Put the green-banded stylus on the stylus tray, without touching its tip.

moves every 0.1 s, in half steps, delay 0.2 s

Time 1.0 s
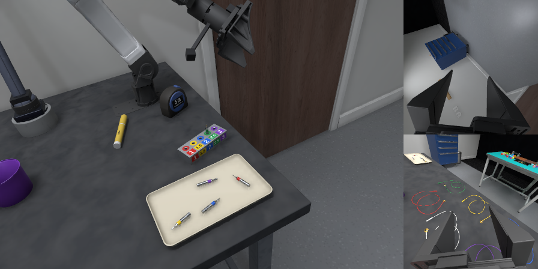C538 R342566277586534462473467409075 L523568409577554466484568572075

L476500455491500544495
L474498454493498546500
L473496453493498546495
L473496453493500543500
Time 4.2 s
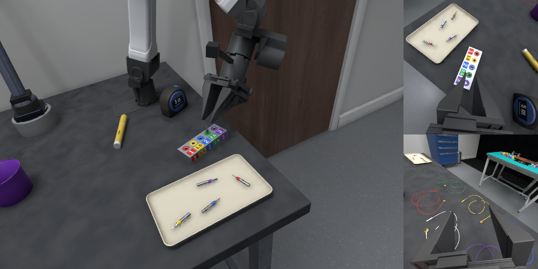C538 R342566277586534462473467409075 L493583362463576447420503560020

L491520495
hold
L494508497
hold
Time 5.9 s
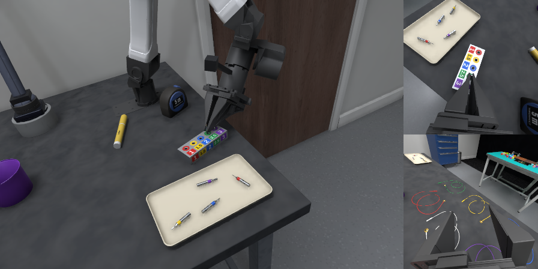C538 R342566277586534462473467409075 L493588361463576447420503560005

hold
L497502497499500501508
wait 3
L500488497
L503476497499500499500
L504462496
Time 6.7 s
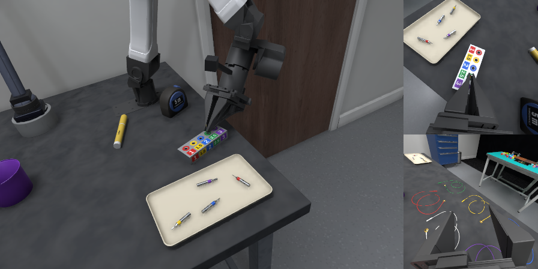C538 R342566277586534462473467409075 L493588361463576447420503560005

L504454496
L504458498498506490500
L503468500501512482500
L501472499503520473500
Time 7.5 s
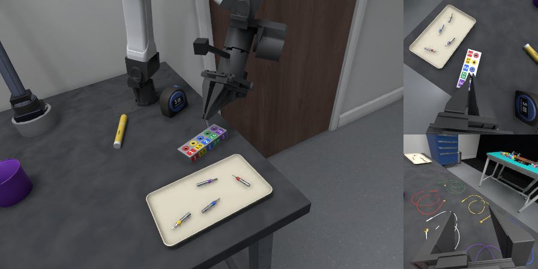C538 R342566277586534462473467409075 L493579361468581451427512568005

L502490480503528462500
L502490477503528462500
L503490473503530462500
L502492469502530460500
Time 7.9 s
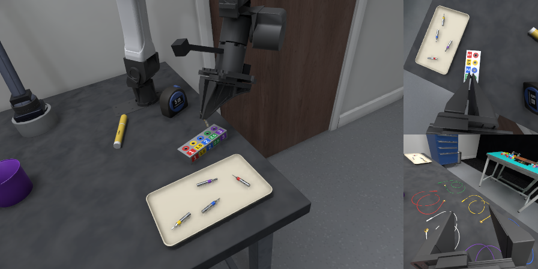C538 R342566277586534462473467409075 L492577358477588458444523579005

L499494466502530460500
L495494462502530460500
L490498461503530462500
L489500459502528463500
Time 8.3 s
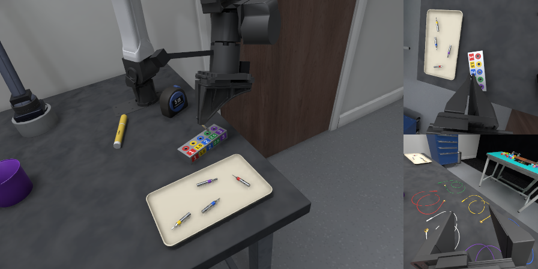C538 R342566277586534462473467409075 L491577353490592463465531588005

L487502458503528465500
L486502457503530465500
L485502458503530465500
L489502456502530463500
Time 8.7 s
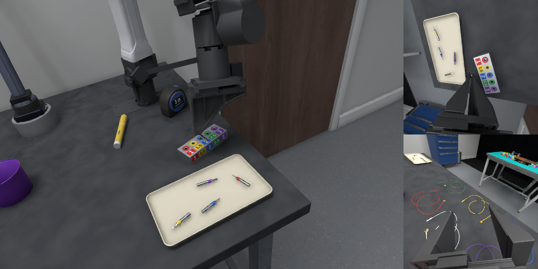C538 R342566277586534462473467409075 L489578345504594466489534593005

L489504454503530462500
L489506454503528465500
L487508455505528466500
L489512456505528466500
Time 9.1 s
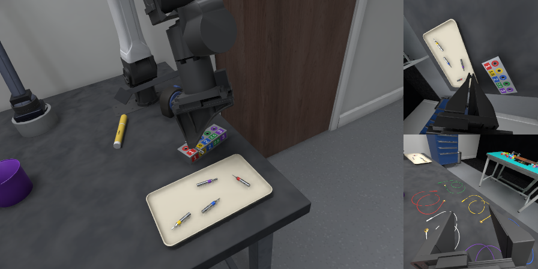C538 R342566277586534462473467409075 L486579338519592466514531594005

L487514458505530466500
L489514459505530466500
L488516464506528464500
L488520469507528466500
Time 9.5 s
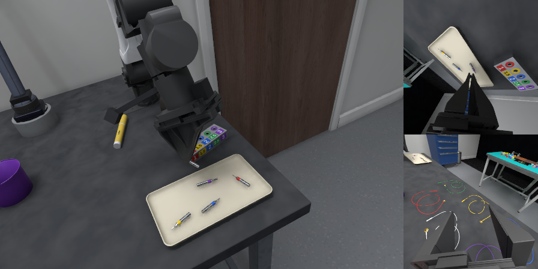C538 R342566277586534462473467409075 L484580330532588464536524590005

L488520475507528466500
L491520480506526470500
L494518486505522474500
L498516493504516479500
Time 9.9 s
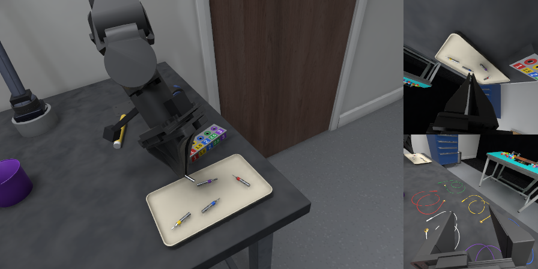C538 R342566277586534462473467409075 L482582323544580459556511582005

L500516497504512484500
L500514500504508490500
hold
L499508501
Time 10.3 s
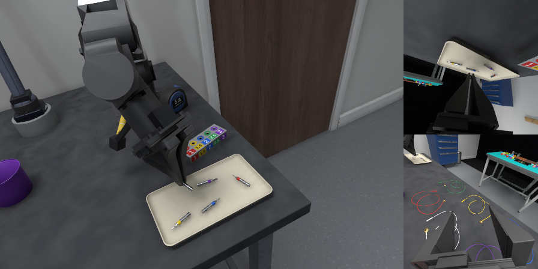C538 R342566277586534462473467409075 L481583321550574455565502576005

hold
L499512501
L499526501501502501500
L497542503
L497546503500502503500
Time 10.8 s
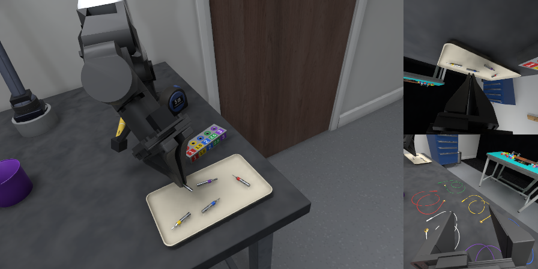C538 R342566277586534462473467409075 L481584321550574455567501575005

L500538503
L500526500
L501518501501502501514
hold
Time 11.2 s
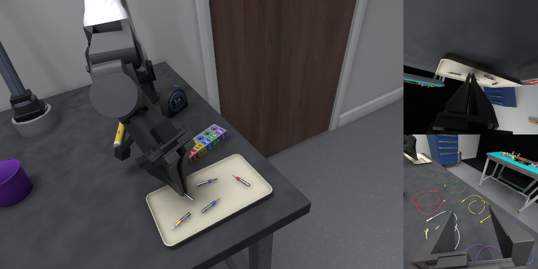C538 R342566277586534462473467409075 L481590321549574454567502574005

hold
L502512504503500500500
hold
hold
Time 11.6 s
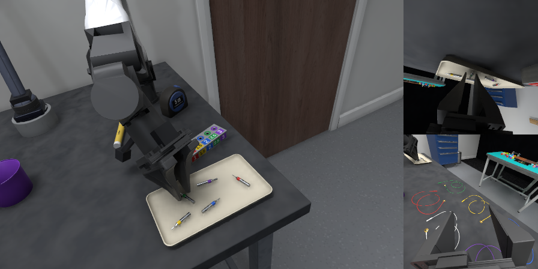C538 R342566277586534462473467409075 L481591321549574453567502574019

L504498501501498501500
L504480501501498501515
L500452506504498507500
L495422509505498510540
L483402509503500511540
L472404512503500511519
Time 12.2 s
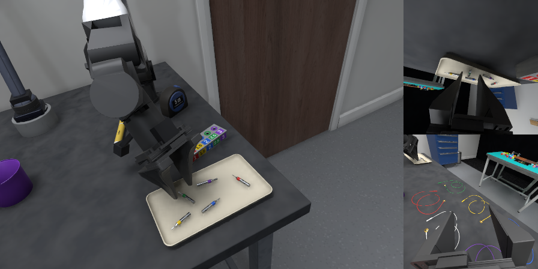C538 R342566277586534462473467409075 L481588322547577457567501574045

L471424516505500510500
L472446518503500508500
L479466511
L487478502
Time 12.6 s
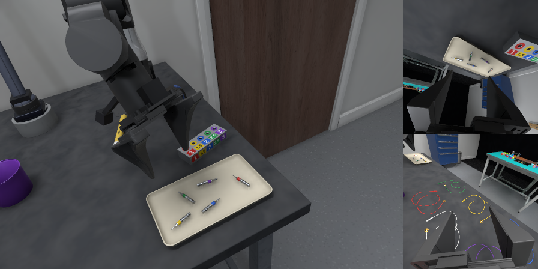C538 R342566277586534462473467409075 L477573325542582461567502575075

L493484496
hold
hold
hold
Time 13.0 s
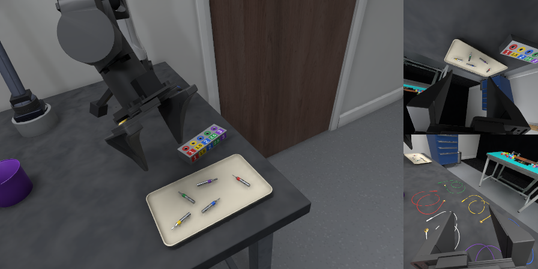C538 R342566277586534462473467409075 L475572327541583462567501575075

hold
hold
hold
hold
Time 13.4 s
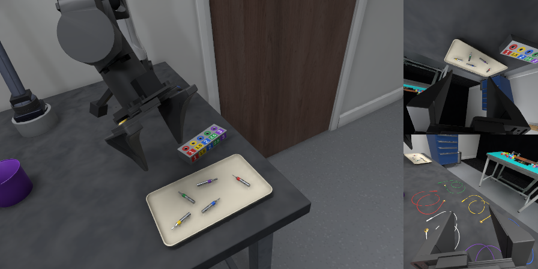C538 R342566277586534462473467409075 L475572327541583462567501575075

hold
hold
hold
hold
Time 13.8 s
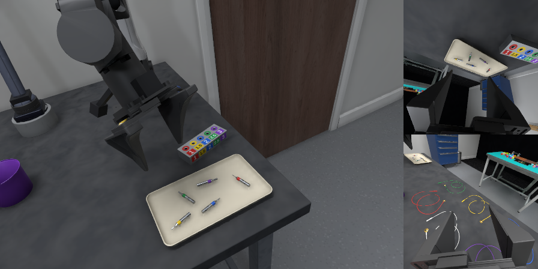C538 R342566277586534462473467409075 L475572327541583462567501575075

done
